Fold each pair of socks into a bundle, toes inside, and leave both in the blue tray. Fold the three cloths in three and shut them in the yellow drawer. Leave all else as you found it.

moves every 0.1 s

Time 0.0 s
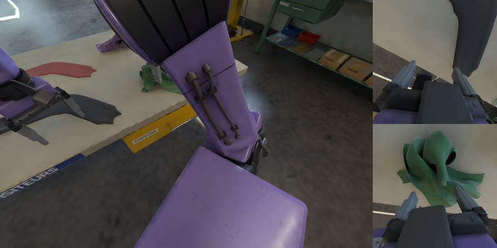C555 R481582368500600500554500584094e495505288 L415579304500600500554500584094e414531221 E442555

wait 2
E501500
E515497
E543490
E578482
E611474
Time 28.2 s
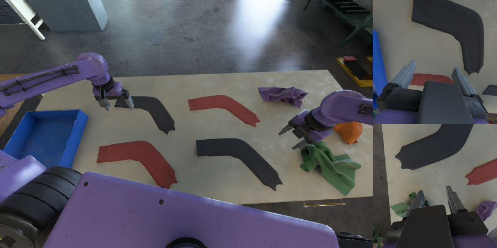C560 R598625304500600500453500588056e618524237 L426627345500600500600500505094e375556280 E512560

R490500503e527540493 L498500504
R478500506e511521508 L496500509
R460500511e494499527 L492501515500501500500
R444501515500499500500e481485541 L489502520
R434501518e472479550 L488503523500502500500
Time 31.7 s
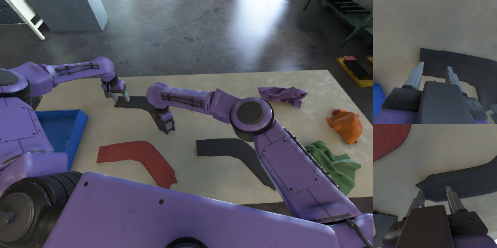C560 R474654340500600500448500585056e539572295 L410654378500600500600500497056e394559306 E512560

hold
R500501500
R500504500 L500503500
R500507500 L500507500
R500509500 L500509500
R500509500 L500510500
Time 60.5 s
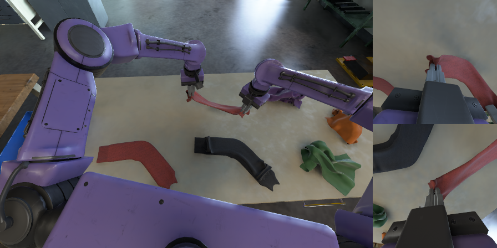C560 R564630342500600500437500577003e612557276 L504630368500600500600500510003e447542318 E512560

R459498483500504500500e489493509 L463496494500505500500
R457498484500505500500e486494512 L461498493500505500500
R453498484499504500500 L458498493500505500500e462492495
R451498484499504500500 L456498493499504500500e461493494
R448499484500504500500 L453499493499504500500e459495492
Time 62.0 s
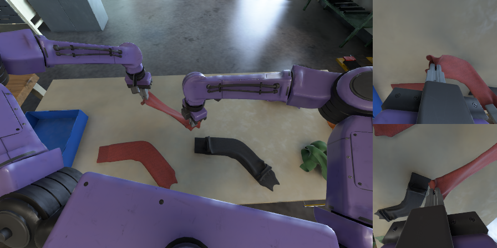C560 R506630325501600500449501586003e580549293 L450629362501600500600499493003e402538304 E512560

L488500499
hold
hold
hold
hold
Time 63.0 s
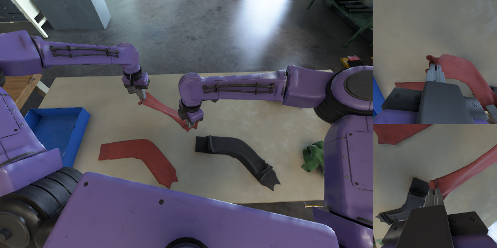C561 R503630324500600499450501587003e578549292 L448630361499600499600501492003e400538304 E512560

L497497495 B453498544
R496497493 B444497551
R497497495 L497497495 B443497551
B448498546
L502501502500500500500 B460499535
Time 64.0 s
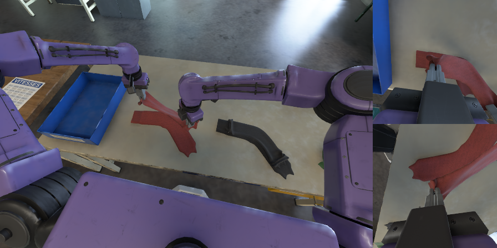C560 R504630324500600499450500587003e577549293 L448629361500600499600500492003e399538302 E512560

L500499498
L499499498
hold
hold
hold
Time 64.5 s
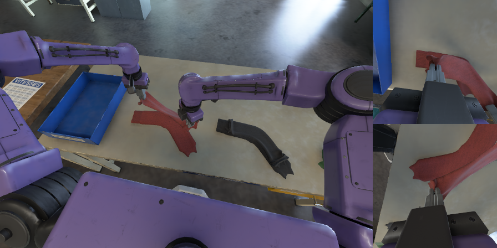C560 R504630325500600500450500587003e578549294 L448629361500600500600500492003e400538303 E512560

hold
hold
R500505499 L500505498
R500511498 L500511498
R498518495 L499519495
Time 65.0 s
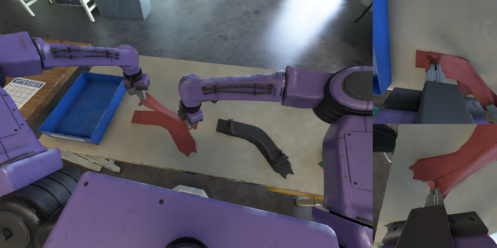C560 R504631324500600500450500587003e577550294 L448631361500600500600500492003e400538303 E512560

R496523491 L497523491
R492525487 L494526487
R490526485e493512504 L491527484
R490527484e493513504 L490527484
R490528485e490516505 L490528484
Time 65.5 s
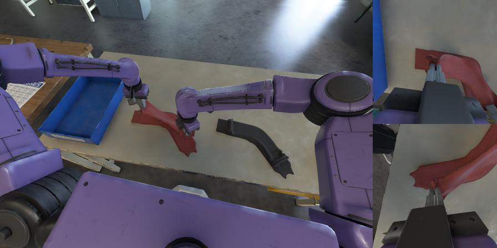C560 R501641320500600500450500587003e575554296 L445641356500600500600500492003e398541304 E512560

R491529487 L491529487
R493530489 L492530488e495513502
R495529491 L494530491e496514503
R496527493 L496528493
R497522495 L497523495
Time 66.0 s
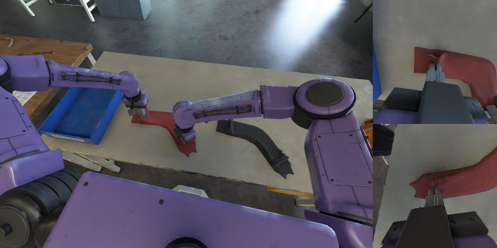C560 R498652316500600500450500587003e572559297 L443652352500600500600500492003e397545304 E512560

R498518497 L498518497
R499511498
hold
hold
L500501500
hold
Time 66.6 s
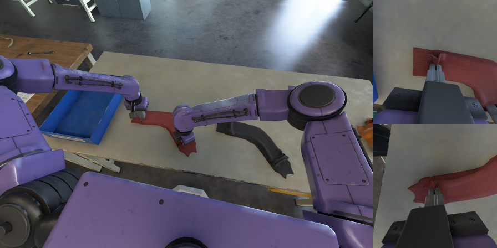C560 R498656315500600500450500587003e570562298 L442656352500600500600500492003e397547305 E512560

hold
R502500496500500500540 L496500500500500500540
R505500492501500500540 L491500501501500500540
R507499488501500500533 L487499501501500500533
R508499487 L486499501
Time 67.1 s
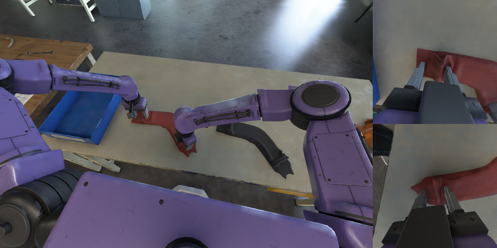C560 R499656313500600500450500587054e571561297 L440656352500600501600500492053e396547304 E512560

R506499490
hold
L498500501
R501500499
hold
hold
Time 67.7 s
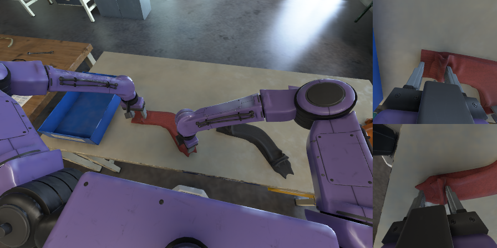C560 R500656311500600501450499587054e572560297 L438656352500600501600500492053e394548303 E512560

hold
hold
R500501500 L501501500499500499500
R500504501502501501500 L502503499499500497500
R499506501502501502500 L503505499499500496500
R499507500 L503506499
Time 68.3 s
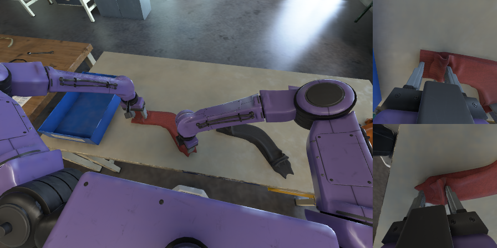C560 R500656311499600502451498587053e573560297 L438656352502600500600498492053e394548303 E512560

R500506500501500501500 L502506499
R500505500 L501505500
R500504500 L501504500
R500504500
R500503500 L500503500
hold
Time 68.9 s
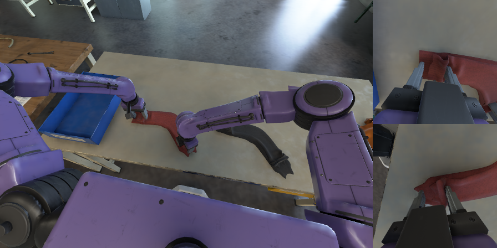C560 R500658312498600503451496587053e573561297 L439658353503600500600497492053e394549304 E512560

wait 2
R499503501500500500492 L502502500499500499492
R498503504 L504502500
R497502506500500500492 L507502500500500500492
R496502509 L509502500500500500500
R496502509499500500492 L509502499500500500492
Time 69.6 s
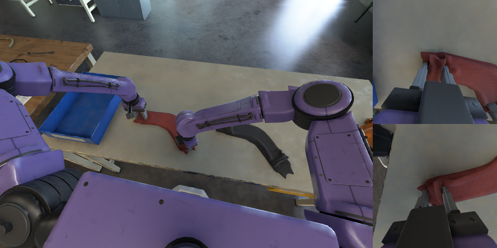C560 R500658312498600503451496587037e572561298 L440657352504600500600496492037e395549305 E512560

R495502509 L509503499
R496503508499500500492 L508502499500500500492
R496503507 L507502499
R497502505500500500492 L506503500500500500492
L504503500
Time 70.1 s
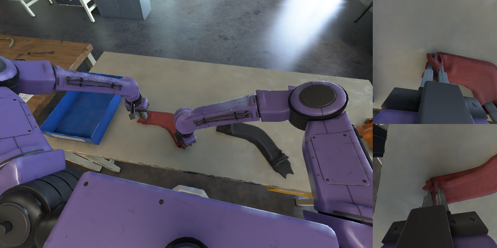C560 R498657315498600503451496587013e570562298 L443657352504600500600496492014e397548306 E512560

R500503502500500500494 L502503500499500500494
hold
R500503501500500500497 L500503500499500500497
hold
L500503500500500500497
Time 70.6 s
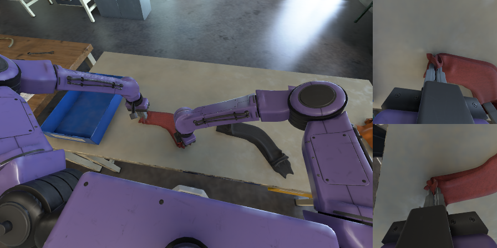C560 R498657316498600503451496587006e570562298 L444658352504600499600496492007e397548307 E512560

hold
R500503501499500499500
hold
hold
hold
hold
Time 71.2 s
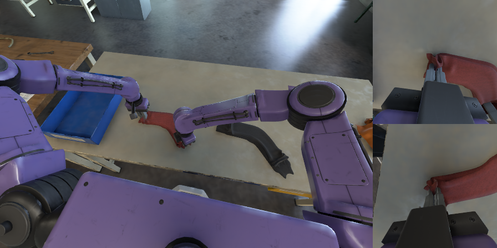C560 R498657316498600503451497587006e570562298 L444657352504600500600496492006e397548306 E512560

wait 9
R500498502
R499491504499500500500 L500502500499500499500
R497483508498500499500 L500502500499500497500
R495475511498499499500 L500502500499500496500
R493473514498499499500 L500502500500500495500
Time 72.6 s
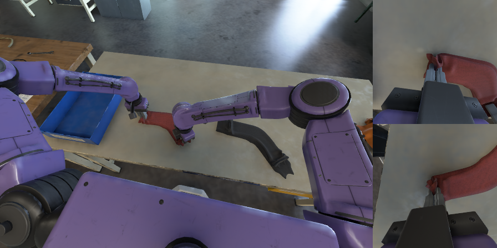C560 R497654317499600502451498587006e569559297 L444657352506600499600494492006e396549305 E512560

R491473516498498500500 L501502500500500495500
R489475520498498501500e496498500 L501502500500500495500
R487477523498497502500 L501501500499500496500
R486480525499496503500 L501501500499500496500
R484483527499496503500 L501501500499500495500
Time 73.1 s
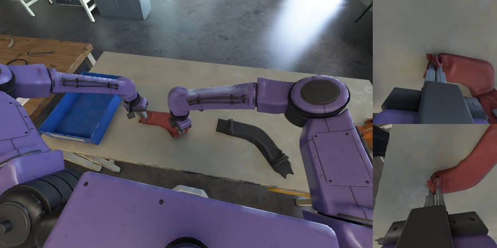C560 R493644325498600499448500586006e567558298 L444657352512599499599488492006e394551304 E512560

R482489528500495504500 L501501499500500495500
R480495528500495505500 L501501499500500495500
R478501528500494506500 L500501500500500495500
R477505528500494506500 L501501500499500495500
R478509527500494506500 L501500500499500495500
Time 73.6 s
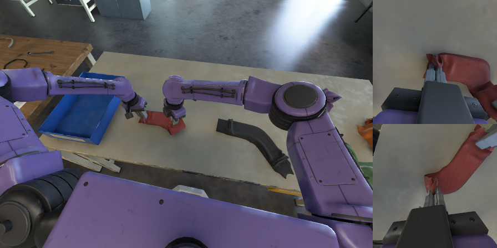C560 R485642335492600498443497582006e561563298 L444657352518598499598482492006e391552302 E512560

R478512524500494506500 L501500500499500495500
R479516521500495507500 L500500500499500495500
R481519518500495507500e481527498 L500500499499500495500
R484523515500496507500e484529497 L501500499500500495500
R486525512500496507500 L501500500500500496500
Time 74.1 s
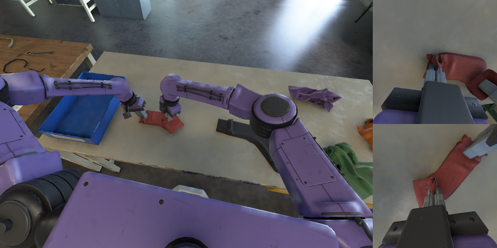C560 R477649344483598496437492577006e552572298 L444657352525597498597475492006e389554300 E512560

R489523508500497506500 L501500500500500497500
R492520506500497505500 L501500500500500497500
hold
R498507502
hold
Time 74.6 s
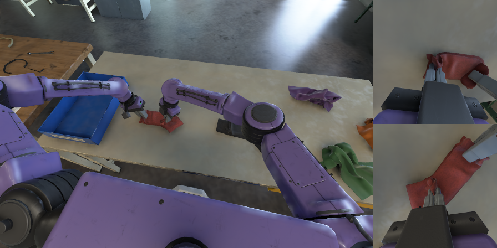C560 R475654346478597495435489575006e549579297 L445657352527596498596473492006e388555299 E512560

R500502500501500500500 L500501500
R500501500
hold
hold
hold
hold
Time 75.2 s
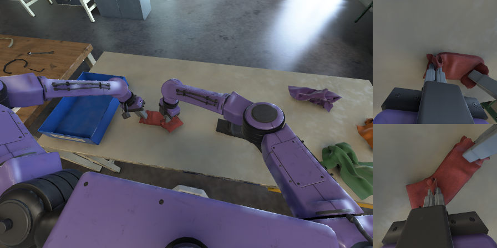C560 R474655346478597496435489575006e549579297 L445657352527596498596473492006e387556299 E512560

R500499500500500500528
R500490501
R503479500500501499500
R511464498500503496500
R521454494501504492500e522464505
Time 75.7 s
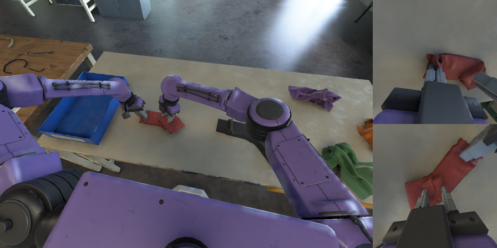C560 R476648345480598496436490576034e551575297 L445657352527596498596472492006e387556299 E512560

R532458490501504491500e531465504
R540470487501504492500
R547481484500504494500
R553488482500504495500
R559491480499504496500e555479493
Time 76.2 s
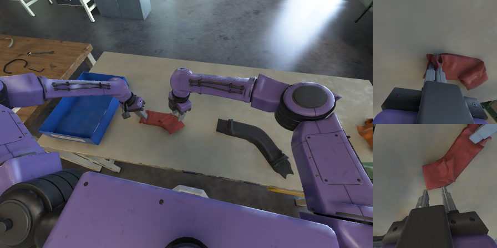C560 R492638340489599499440494580034e565563298 L445657352527596498596472492006e387556299 E512560

R564493478499504496500e558482489
R568495476499504496500e560482484
R571496475500504495500e561484479
R573497474500504495500e560486475
R573497473500504495500e560487470
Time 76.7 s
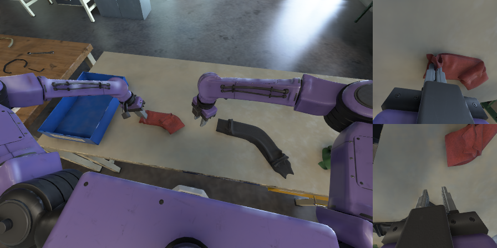C560 R518636331494600500444496583034e588556292 L445657352527596498596472492006e387556299 E512560

R573498472499504496500e558490466
R572498471499504496500e555491462
R571500471499504496500e552494459
R568500471499504496500e549497456
R565501472
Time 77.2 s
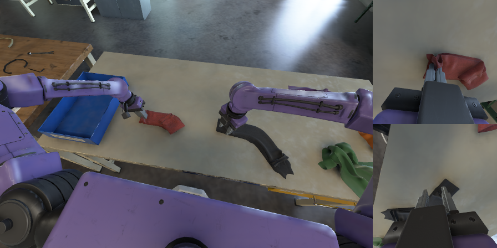C560 R545635321498600500448499586034e609553278 L445657352527596498596472492006e387556299 E512560

R563503471499503498500
R562504471500503499500
R562506470499503499500e539512442
R562507470499503499500
R561509469499503499500
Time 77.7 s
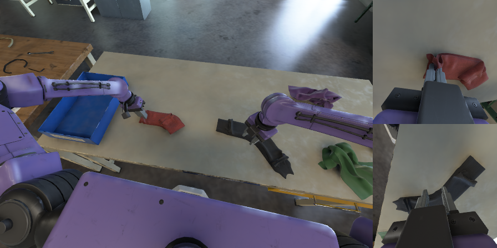C560 R568636310499600500452500588034e625556257 L445657352527596498596472492006e387556299 E512560

R561511469500503500500
R560512468500503500500
R560513467500503500500
R559514467499503499500
R556515468499503499500
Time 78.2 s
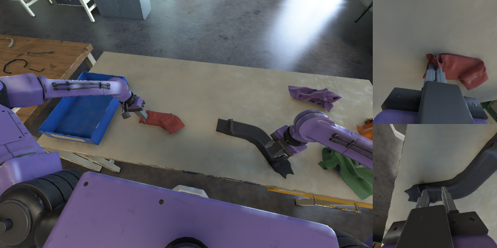C560 R591641298499600501455499590034e633564230 L444657352527596498596472492006e387556299 E512560

R551515470
R543513475499502499500
R534510480
R522507487
hold
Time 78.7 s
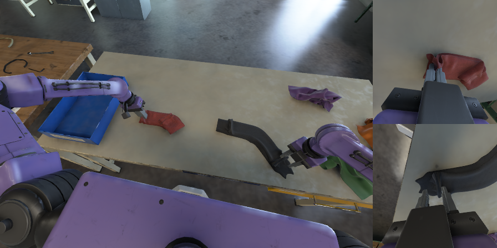C560 R605645290499600500457500590034e632572213 L444657352527596498596473492006e387556299 E512560

hold
hold
hold
hold
R500500499500500500528 L501495499500500502500
R499501498 L503488499500500504500
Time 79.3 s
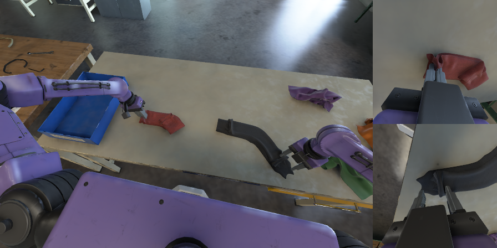C560 R606645289500600500457500590063e632573211 L445656352527596498596473492006e387555299 E512560

R498502497 L506478498500500507500
R498503496 L509470497501500509500e507479501
R499504496 L513467497501501511500
R499505497501501500500 L515469496501501512500
R499505498 L519471495502502514500
